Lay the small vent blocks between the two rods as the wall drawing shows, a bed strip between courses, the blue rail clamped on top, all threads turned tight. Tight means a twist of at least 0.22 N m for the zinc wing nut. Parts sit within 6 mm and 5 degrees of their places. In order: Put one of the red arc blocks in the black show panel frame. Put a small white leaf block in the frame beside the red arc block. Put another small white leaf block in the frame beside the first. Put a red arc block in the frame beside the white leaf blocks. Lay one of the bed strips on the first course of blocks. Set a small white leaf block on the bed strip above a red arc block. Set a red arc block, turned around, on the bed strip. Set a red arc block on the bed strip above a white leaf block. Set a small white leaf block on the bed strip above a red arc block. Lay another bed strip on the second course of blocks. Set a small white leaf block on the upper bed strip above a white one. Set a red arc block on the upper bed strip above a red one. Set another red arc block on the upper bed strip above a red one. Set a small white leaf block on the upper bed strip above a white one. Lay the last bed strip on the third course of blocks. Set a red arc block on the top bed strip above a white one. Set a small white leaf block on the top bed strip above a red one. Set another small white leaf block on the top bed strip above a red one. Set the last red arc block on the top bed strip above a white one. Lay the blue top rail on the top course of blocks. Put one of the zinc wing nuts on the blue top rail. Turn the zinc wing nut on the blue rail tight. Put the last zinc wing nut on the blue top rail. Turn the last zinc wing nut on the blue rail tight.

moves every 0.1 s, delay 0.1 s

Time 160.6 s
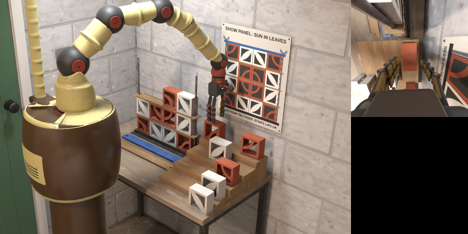C524 R555748804500600500569500572069e487609763

R499520499
R499513500
R499505500
R498500499
hold
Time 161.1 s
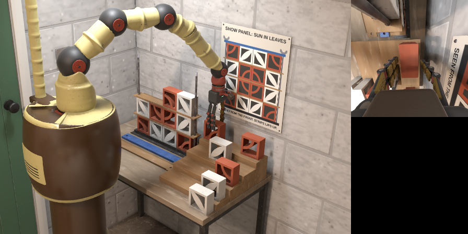C524 R556756804499600500569500572069e489614764

R499498499500500500469
hold
hold
hold
hold
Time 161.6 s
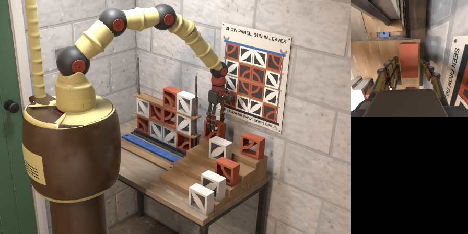C524 R556756803499600500569500572066e489615764

hold
hold
hold
hold
hold
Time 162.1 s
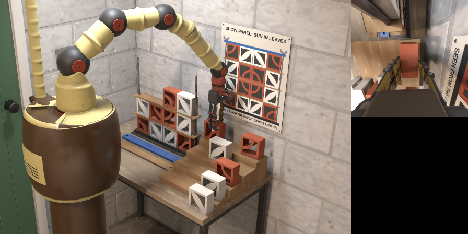C524 R556756803499600500569500572049e489615764

R498497499
R498492499
R498484499
R496472497
R491463491
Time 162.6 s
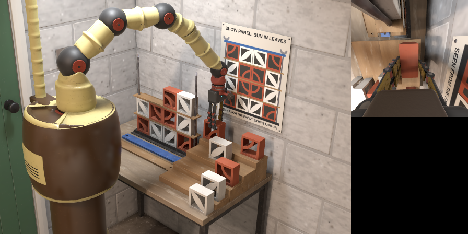C524 R555753803500600500569500572048e487610763

R484456484
R478453479
R473454477
R469458476
R465461482
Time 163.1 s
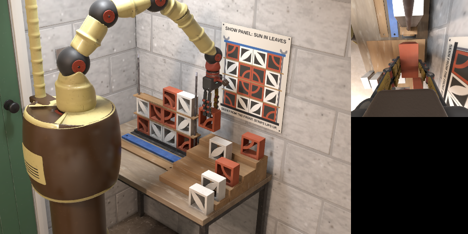C524 R545732794500600500569499572048e476587755

R460464489
R455470502
R453475514
R452482524
R454487530
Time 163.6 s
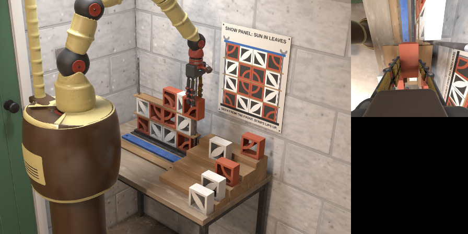C524 R523717793500600500569500572048e459572753

R455490533
R457491535
R457493536
R458493537
R459494538
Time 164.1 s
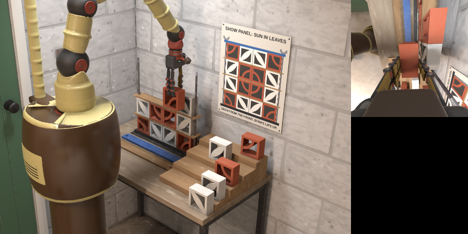C524 R500714812500600499569500572048e447568761

R460495539501501500500
R461496539
R462495540
R465495542
R469496544
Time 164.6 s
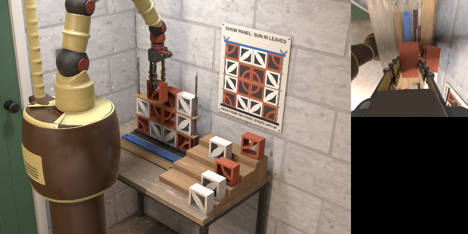C524 R480713833501600499570500572048e438570771

R479499543
R490501539
R507505535501499501500
R520508530
R525513522
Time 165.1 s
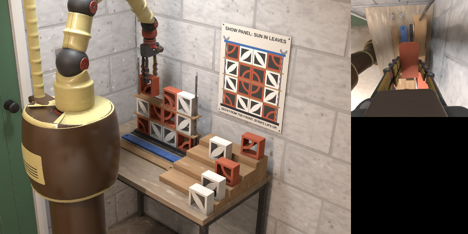C524 R475715854500600499569501572048e439579783

R522516514
R513516506
R505511502
R500505499
hold
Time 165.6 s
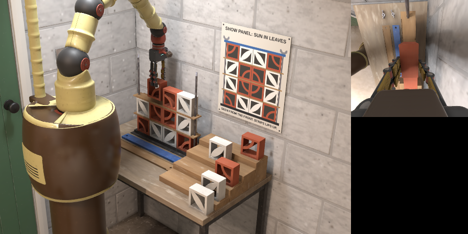C524 R483724859500600499569501572048e443586788

hold
hold
hold
hold
R501496498
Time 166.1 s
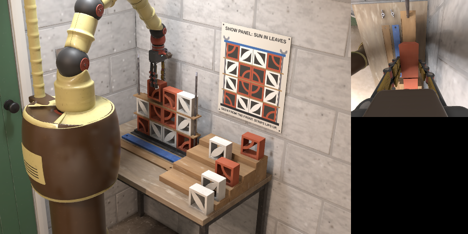C524 R483724859500600500569500572048e443587788

R501496497
hold
hold
hold
R502498497
R504500494
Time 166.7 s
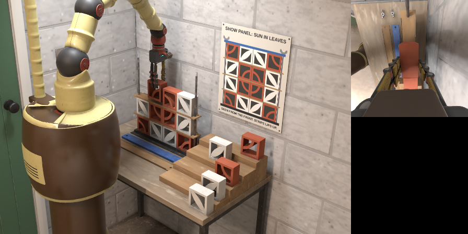C524 R483724859500600500569500572048e444587788

R506502493
R506502493
R504503495
R501503496
R500503498
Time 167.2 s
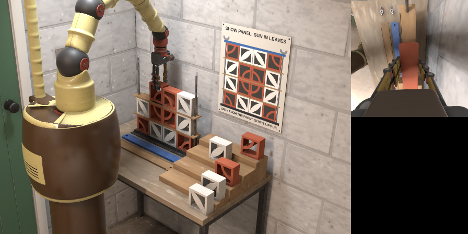C524 R486727857500600500569500572048e446588788

R500502498
hold
hold
R500500498500500500517
hold
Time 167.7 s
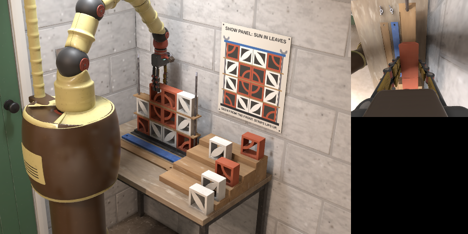C524 R486728857500600500569500572048e446589788

hold
hold
hold
hold
R499497498
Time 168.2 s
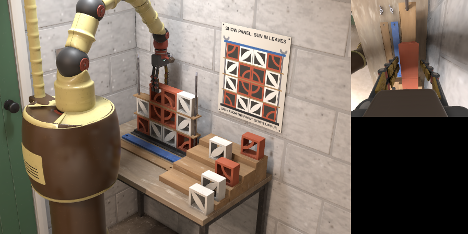C524 R486729857500600500569501572066e446589788

hold
R500494498
R500487498
R500479498
R500474497
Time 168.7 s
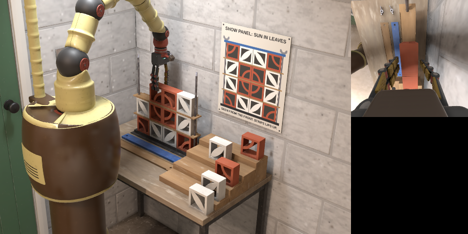C524 R486724857500600500569500572066e445586787

R503474489500500500503
R508476478
R513483465
R517490455500500500500
R519496449
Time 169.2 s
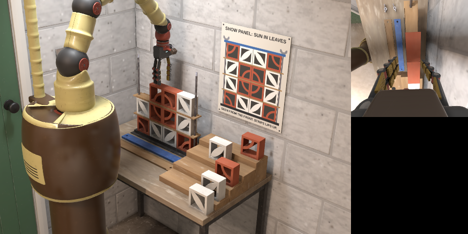C524 R491715844500600500569500572069e445577777

R520498448
R520501448
R520503448
R522505449
R523506450
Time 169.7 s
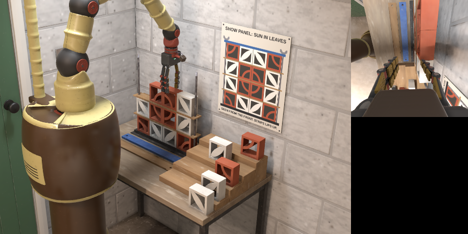C524 R501716817500600501569500572069e450572763

R526508452
R530510454
R533513458
R537514462
R540515466499499499500
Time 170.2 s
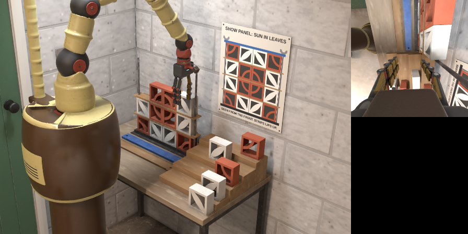C524 R518723794499600501569500572069e461574754

R541516468
R542517470
R543517471
R543518472500500499500
R543520473
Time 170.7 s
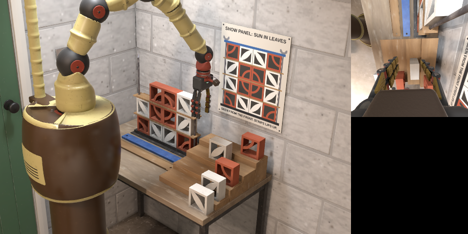C524 R540732778499600500568501573069e476585748

R541522475
R538523477
R532524481
R524524486
R514522492
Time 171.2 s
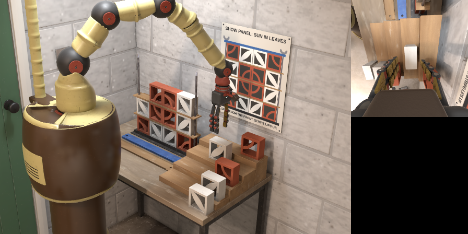C524 R558746767499600500568501573069e490600743

R505518497
R500511500
hold
hold
hold
